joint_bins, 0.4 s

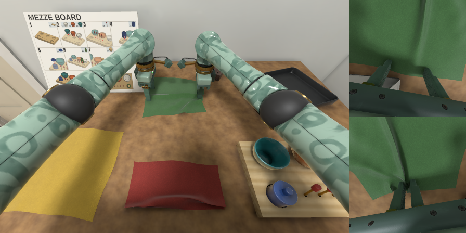R joints 83 5 -54 47 93 -122 -13, 660 -107 13, 0 -1 -100, 100 -3 0, 12. L joints 86 2 -54 39 91 -118 -27, 671 107 15, 0 -1 -100, -99 10 0, 70. Torso joints 215. Base. Head 0 52. Camera 197 0 441, 62 0 -78, 0 -100 0

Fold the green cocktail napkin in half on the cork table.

128 128 128 128 128 128 128 23 129 127 128 126 127 129 128 163 128 128 128 128 128 128
